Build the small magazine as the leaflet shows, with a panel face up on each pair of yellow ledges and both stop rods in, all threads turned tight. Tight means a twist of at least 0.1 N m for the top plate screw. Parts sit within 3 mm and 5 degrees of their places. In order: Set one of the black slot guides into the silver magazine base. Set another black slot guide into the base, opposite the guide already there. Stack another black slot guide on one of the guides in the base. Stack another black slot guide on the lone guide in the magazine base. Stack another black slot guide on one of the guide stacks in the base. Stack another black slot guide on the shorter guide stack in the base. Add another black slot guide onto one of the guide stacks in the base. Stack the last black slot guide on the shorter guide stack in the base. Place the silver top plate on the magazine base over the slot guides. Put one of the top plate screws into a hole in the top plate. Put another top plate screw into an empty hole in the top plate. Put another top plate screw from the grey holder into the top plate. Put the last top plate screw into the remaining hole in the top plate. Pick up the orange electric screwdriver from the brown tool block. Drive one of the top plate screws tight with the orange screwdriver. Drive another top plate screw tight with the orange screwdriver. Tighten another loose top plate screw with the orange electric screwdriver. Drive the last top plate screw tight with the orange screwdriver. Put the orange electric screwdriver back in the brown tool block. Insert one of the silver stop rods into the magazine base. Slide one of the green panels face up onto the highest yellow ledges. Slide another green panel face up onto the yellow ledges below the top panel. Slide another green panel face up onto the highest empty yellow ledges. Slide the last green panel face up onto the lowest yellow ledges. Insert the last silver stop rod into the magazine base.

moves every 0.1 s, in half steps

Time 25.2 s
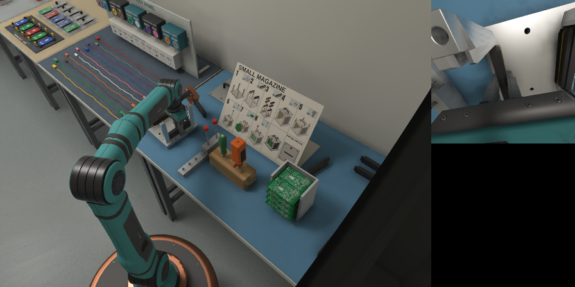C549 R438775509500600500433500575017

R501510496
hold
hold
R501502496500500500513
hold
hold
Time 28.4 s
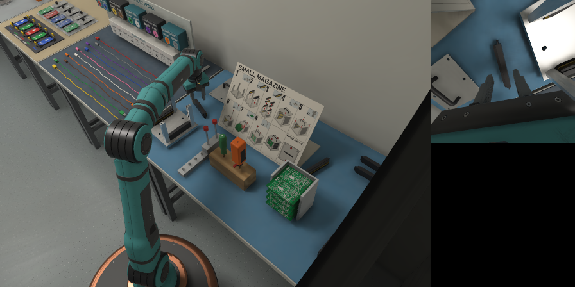C549 R459769549500600500410500455041

hold
hold
R499510496
R499526496
R499544496500498500500
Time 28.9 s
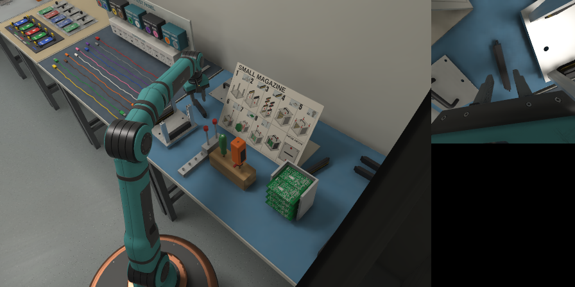C549 R459772549500600500410500456041

R501554498
R501550498
R501540498
R499522498
R499508498501500502460
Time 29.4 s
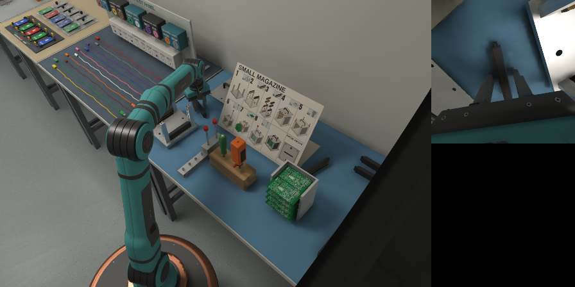C549 R459781549500600499411500455041

hold
hold
hold
R499494498
R499480498
R497458497502502499500
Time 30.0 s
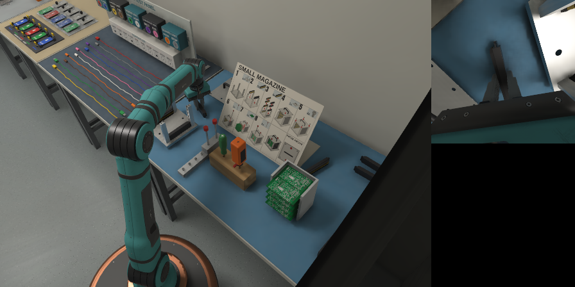C549 R459780549500600499411499455017

R485420491502512499500
R469386483502524499500
R448362474500538500500
R432356468500552500500
R420372465500568500500
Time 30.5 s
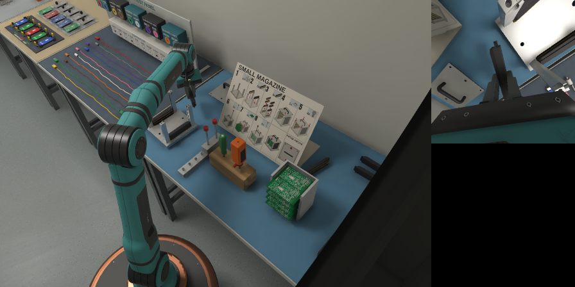C549 R450756545500600500403500477017

R416394464500582500500
R413416461500592500500
R414428463500594500500
R420440465500588500500
R429452467500578500500
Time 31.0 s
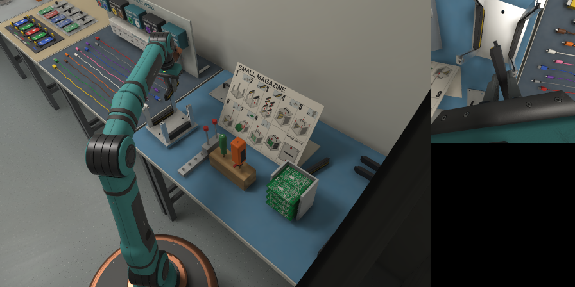C549 R433739538501600500408500540017

R430468469501568502500
R429480467501562502500
R434496470501552502500
R446510475500540500500
R466526482500524500500
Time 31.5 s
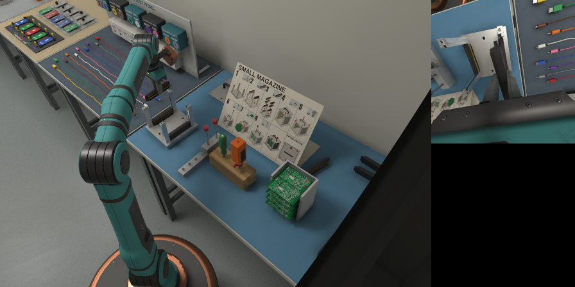C549 R419738532500600500431500573017

R483534490
R495528495
hold
hold
R501496498500500500500
hold
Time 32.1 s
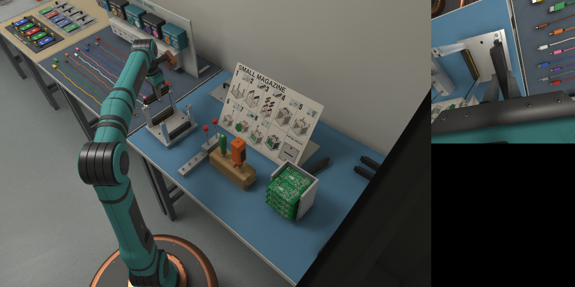C549 R418742532500600500433500574017

hold
R501506496
R499516496502500499500
R499524496
R499528498
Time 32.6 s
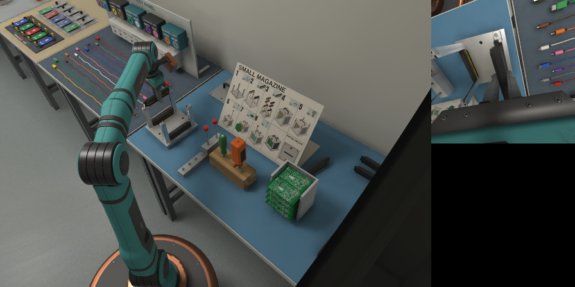C549 R418745532500600501433500574017

R501536498
R501550498
R501570498
R499582498
R499580498
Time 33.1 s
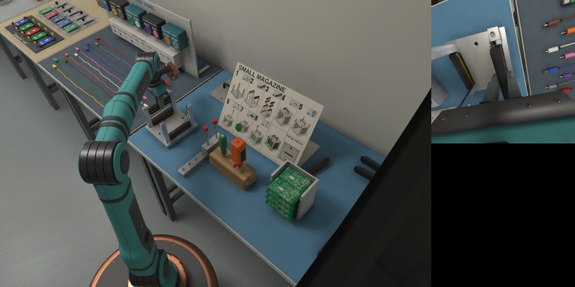C549 R418759532500600501433500574017

R499568498
R499550498
R499536498
R499518498
hold
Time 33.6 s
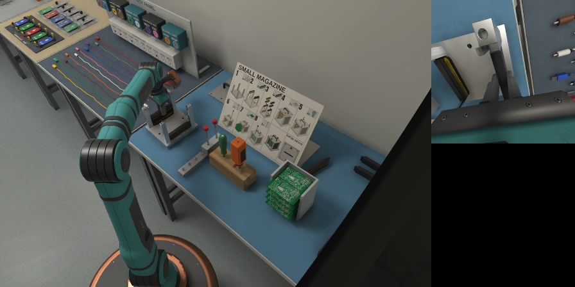C549 R418768532500600500433500575017

hold
R499502498501500498513
hold
hold
hold
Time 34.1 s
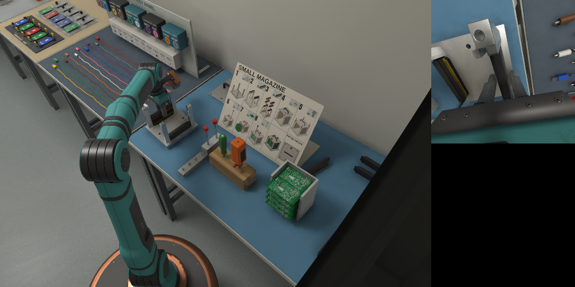C549 R418769532501600501433500575030

R501492498
R501480498
R501460498
R503424495
R509396487500502500500
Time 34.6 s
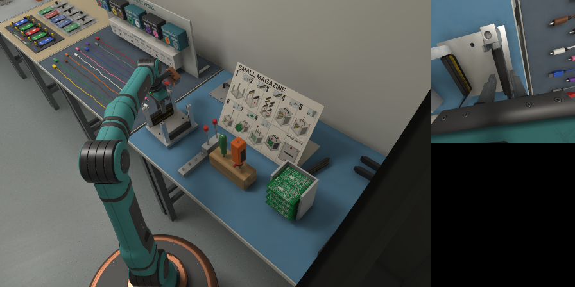C549 R418761532501600501433500575030

R533388467500514500500
R557400442500526500500
R581416416500538500500
R594424401500544500500
R600430393500546500500
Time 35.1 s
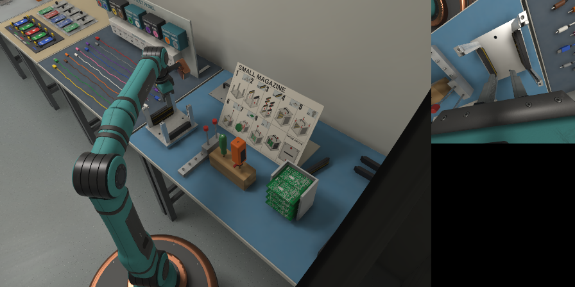C549 R432742518501600501451500587030

R603432390500548500500
R603434390500548500500
R602438386500548500500
R601448380500550500500
R597462375500554500500
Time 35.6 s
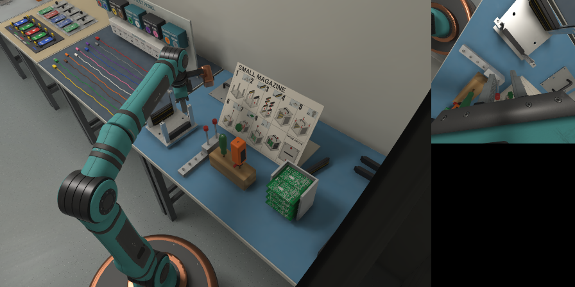C549 R453729495500600501485499599030

R593476368498560499500
R590488364498566499503
R585500360498568499500
R582508356500568500500
R580512355500566500500
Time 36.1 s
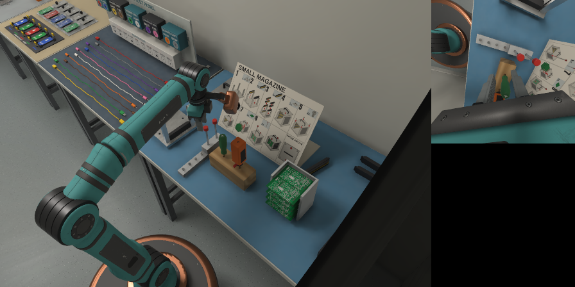C549 R470728469500600501527499596033

R580514355498566499500
R580514357498568499500
R580514357498568499500
R583514360498568499500
R588514363498568499503
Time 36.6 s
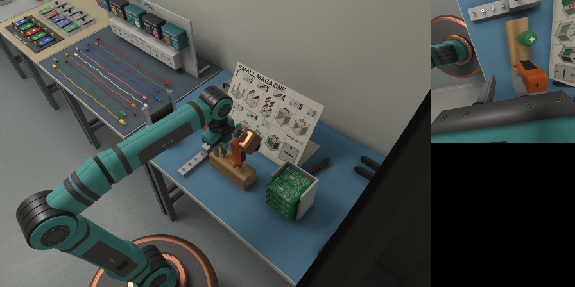C549 R488731437500600501572499569034

R598514369498568499500
R605516373498570501500
R613516379498570501500
R619514386498568499500
R625514395498568499500
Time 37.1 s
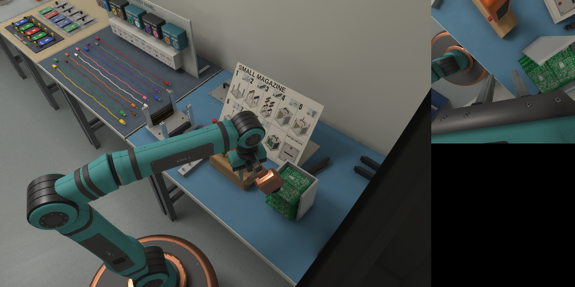C549 R511734412500600501597500526036

R631514401498566499500
R637516408498566501500
R640514411498566501503
R641514415498566499500
R641514415498566499500
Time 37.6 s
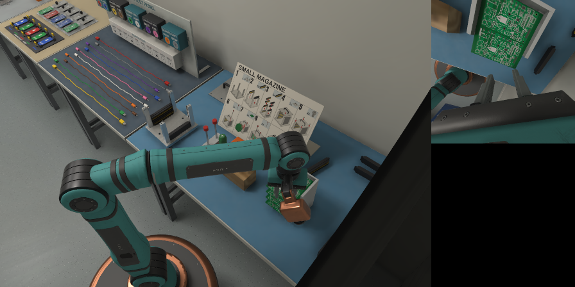C549 R539737393500600501598500478039

R641516415498566499500
R639518416498568501500
R634526419498570501500
R623540426500570500500
R596564441499550498500
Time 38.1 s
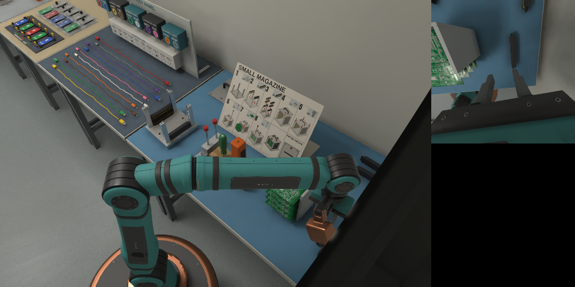C549 R567743376499600500575501434039

R566588460499528498500
R534610479
R512620491
R501606498
R496576499
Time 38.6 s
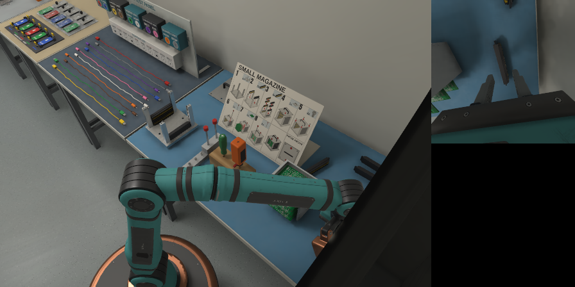C549 R574764372500600500570500428039

R496540499
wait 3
R498496501
hold
hold
R497496503
hold
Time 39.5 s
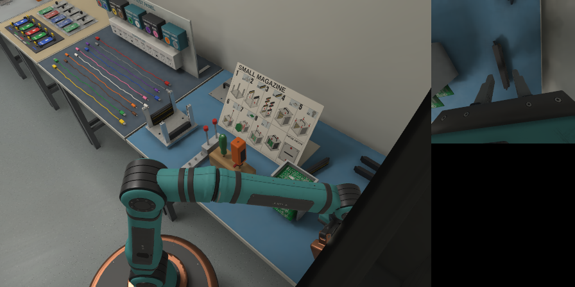C549 R574769372500600500570500429039

hold
hold
hold
R496510499
R496526499
R496544499
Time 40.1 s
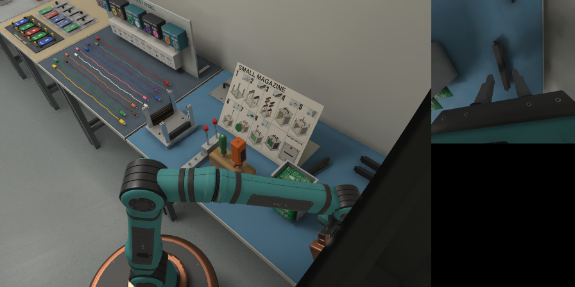C549 R573771372500600500570500429039

R498554499
R498552499
R498540499
R498522499
R498508499500500500461
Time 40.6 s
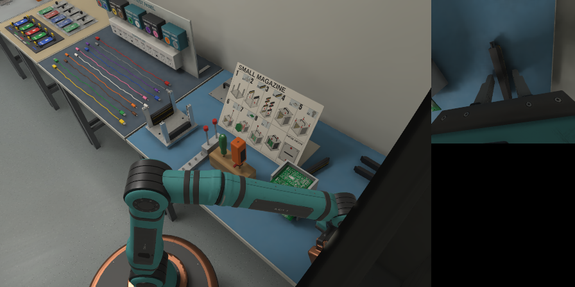C549 R573781372500600500570500429039

hold
hold
hold
R498494501
R498480501
R495460503
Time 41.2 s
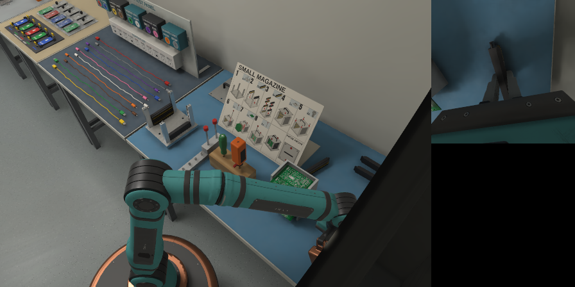C549 R574780372500600500570500429017

R483426513500494500500
R468396527500486500500
R454374545500476500500
R443366557500470500500
R436366562500468500500
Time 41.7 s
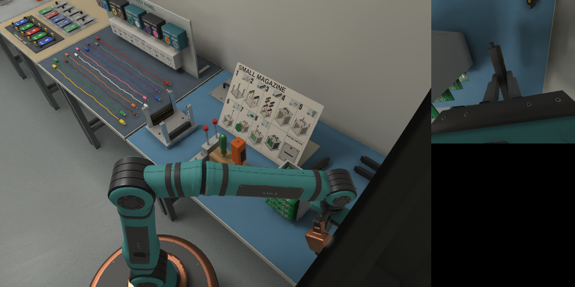C549 R567760379500600500577500437017

R432364565500466500500
R432364565502466499500
R432364565502466499500
R432366563502466499500
R432366565500466500500
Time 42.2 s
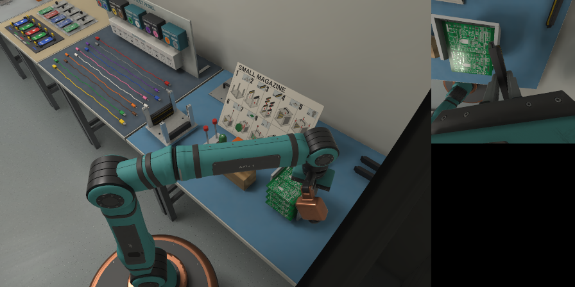C549 R554732392500600500591500458017

R429370568500466500500
R424378574501464502500
R414398583501454502500
R406422591502442501500
R398456601502426499500
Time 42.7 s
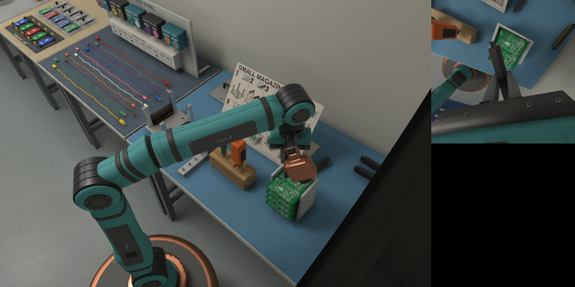C549 R536708410500600499600500492017

R391482605502418499500
R386504611500412500500
R385516611501412502500
R383522614501410502500
R385524613502410501500
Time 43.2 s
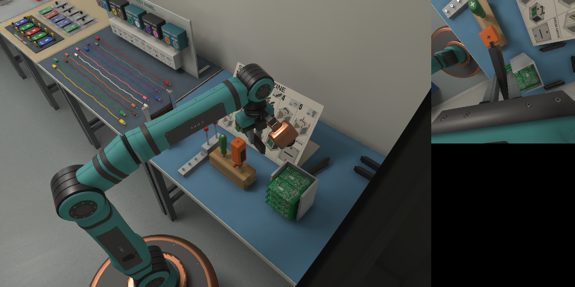C549 R513709434500600499585501553017

R385524613502410501500
R385526613502412501500
R385526613502412501500
R385526613502412501500
R385526613502412501500
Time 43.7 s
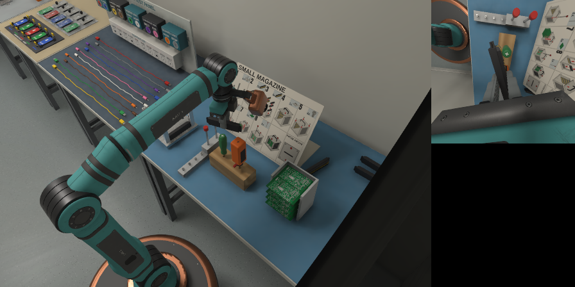C549 R489714457500600499536501593017

R386530615502412501500
R386534615502416501500
R387538613502420501500
R388542610501430502500
R388548610501438502500
